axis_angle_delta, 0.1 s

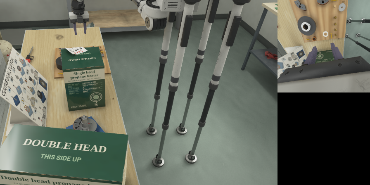R 681 -105 285, 1 1 -100, -98 -19 -1, 46. Base. Camera 556 1378 1035, -14 -76 -64, -99 13 6

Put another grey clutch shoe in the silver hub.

position: 0.0 -4.5 -3.2; rotation: -0.14 0.05 -0.99 1.8
base: 0.0 0.0 0.0
